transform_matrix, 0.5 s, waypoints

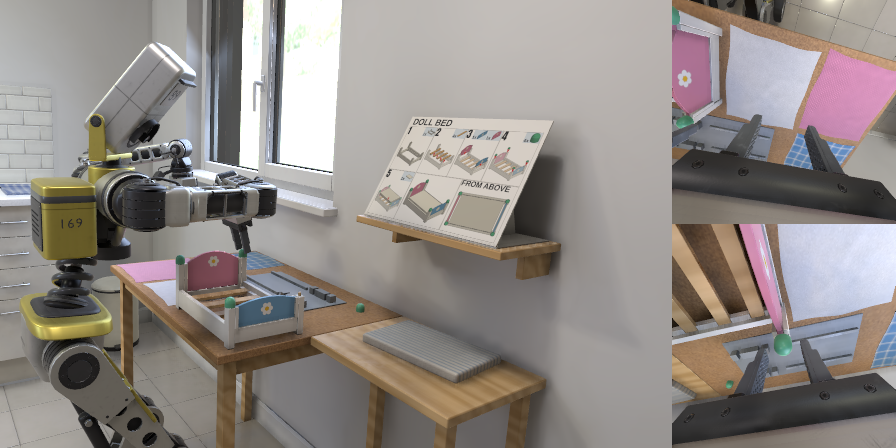R 450 112 165, 26 0 -97, -1 100 0, 45. L 348 320 241, 9 0 -100, -1 100 0, 60. Base. Camera -316 -1362 547, 60 78 -18, 80 -60 6
right matrix: -0.966 -0.008 0.260 0.450 -0.007 1.000 0.002 0.112 -0.260 0.000 -0.966 0.165; gripper: 0.045
left matrix: -0.996 -0.011 0.087 0.348 -0.011 1.000 -0.001 0.320 -0.087 -0.002 -0.996 0.241; gripper: 0.060
base: 0.000 0.000 0.000

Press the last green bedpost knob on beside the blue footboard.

right matrix: -0.951 -0.018 0.308 0.493 -0.017 1.000 0.003 0.059 -0.308 -0.002 -0.951 0.194
left matrix: -0.996 -0.011 0.088 0.348 -0.011 1.000 -0.001 0.320 -0.088 -0.002 -0.996 0.242
